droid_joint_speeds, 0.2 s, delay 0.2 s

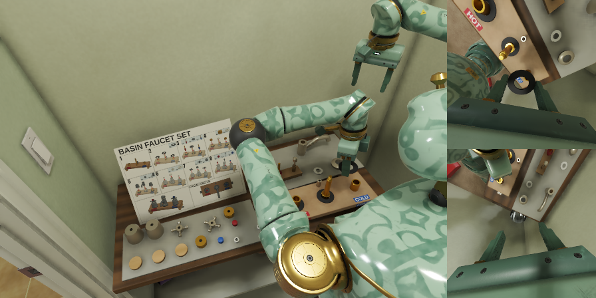R joints 135 27 -98 78 -110 133 -126, 506 -157 1207, 0 -1 -100, 76 65 0, 70. L joints 111 8 -88 103 -106 103 109, 370 -52 1026, -10 -8 -99, 72 -70 -1, 54. Torso joints 282. Base. Camera -97 381 1675, 71 -9 -70, -23 -97 -10

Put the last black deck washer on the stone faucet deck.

[0.00, 0.00, 0.00, 0.00, 0.00, 0.00, 0.00, 0.36, -0.22, -0.11, -0.17, -0.07, -0.16, -0.19, 0.10, 0.56, 0.000, 0.000, 0.000, 0.00]
